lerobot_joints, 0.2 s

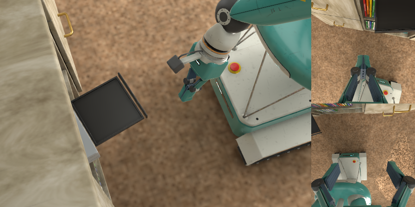R joints -9 44 38 -20 100 6, 591 -216 275, 0 0 -100, 0 -100 0, 96. L joints -20 26 119 -67 41 80, 509 146 116, 43 19 -88, 18 -98 -12, 0. Torso joints 276. Camera 690 476 966, -12 -36 -93, -94 33 -1
{"right_j1.pos": -9.1, "right_j2.pos": 44.3, "right_j3.pos": 38.4, "right_j4.pos": -20.1, "right_j5.pos": 100.0, "right_j6.pos": 6.0, "right_grip.pos": 100, "left_j1.pos": -20.2, "left_j2.pos": 25.9, "left_j3.pos": 118.9, "left_j4.pos": -67.5, "left_j5.pos": 40.6, "left_j6.pos": 80.0, "left_grip.pos": 0, "t1.pos": 275.6}

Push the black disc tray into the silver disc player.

{"right_j1.pos": -9.1, "right_j2.pos": 44.3, "right_j3.pos": 38.3, "right_j4.pos": -20.1, "right_j5.pos": 100.1, "right_j6.pos": 6.0, "right_grip.pos": 100, "left_j1.pos": -23.9, "left_j2.pos": 34.4, "left_j3.pos": 121.1, "left_j4.pos": -89.7, "left_j5.pos": 40.2, "left_j6.pos": 108.4, "left_grip.pos": 0, "t1.pos": 275.5}
